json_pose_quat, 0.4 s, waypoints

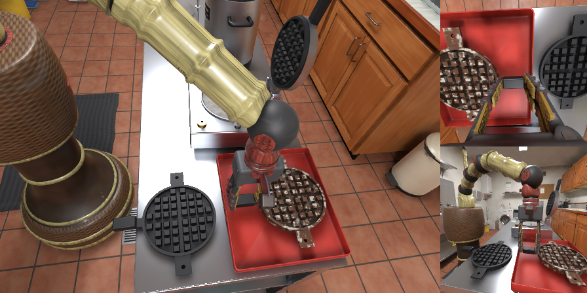R 568 -615 857, 0 1 -100, -97 25 0, 52. Camera 361 -826 1445, 29 51 -81, 92 -39 8
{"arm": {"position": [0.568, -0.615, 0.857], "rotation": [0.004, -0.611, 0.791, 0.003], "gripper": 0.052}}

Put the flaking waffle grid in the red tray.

{"arm": {"position": [0.568, -0.615, 0.846], "rotation": [0.005, -0.611, 0.791, 0.000], "gripper": 0.067}}
